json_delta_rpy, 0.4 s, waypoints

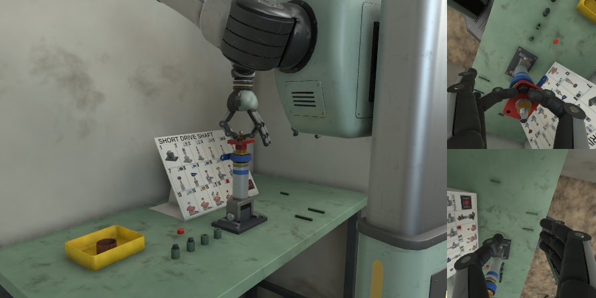R 457 -309 279, 0 0 -100, -85 -53 0, 63, tips 0 -41 144, 23 40 146, 0 40 146, -23 39 147. L 423 11 282, 1 3 -100, 74 67 3, 15, tips 0 19 129, 23 -81 144, 0 -14 131, -23 -81 144. Base. Camera -437 635 423, 83 -54 -16, -55 -84 0

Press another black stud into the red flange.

{"right": {"position": {"x": -0.1, "y": 0.0, "z": 0.0}, "grip": 0.51, "thumb": {"thumb_x": 0.0, "thumb_y": -0.4, "thumb_z": 0.0}, "index": {"index_x": 0.0, "index_y": 0.4, "index_z": 0.0}, "middle": {"middle_x": 0.0, "middle_y": 0.4, "middle_z": 0.0}, "ring": {"ring_x": 0.0, "ring_y": 0.4, "ring_z": 0.0}}, "left": {"position": {"x": 1.0, "y": 0.3, "z": 6.2}, "grip": 0.17, "thumb": {"thumb_x": 0.0, "thumb_y": 2.9, "thumb_z": -0.1}, "index": {"index_x": 0.0, "index_y": -20.4, "index_z": -14.6}, "middle": {"middle_x": 0.0, "middle_y": -6.1, "middle_z": 0.0}, "ring": {"ring_x": 0.0, "ring_y": -20.4, "ring_z": -14.6}}}
